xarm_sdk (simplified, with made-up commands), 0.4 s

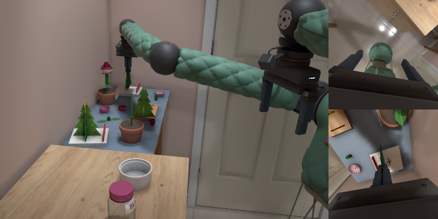R 578 -944 136, 0 1 -100, 86 -52 -1, 2. L 480 52 301, 0 0 -100, 0 -100 0, 110. Base. Camera 948 536 568, -34 -86 -39, -94 35 5
right.set_servo_cartesian([578.2, -943.9, 135.7, -179.5, -0.3, 58.8])
right.set_gripper_position(16)
left.set_servo_cartesian([480.0, 52.2, 301.4, -179.9, 0.1, 0.0])
left.set_gripper_position(850)
base.move(0.0, 0.0, 0.0)

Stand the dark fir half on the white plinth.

right.set_servo_cartesian([576.2, -984.8, 119.6, -180.1, -0.3, 63.9])
right.set_gripper_position(0)
left.set_servo_cartesian([479.9, 51.9, 301.5, -179.9, 0.1, 0.0])
base.move(0.0, 0.1, 0.0)
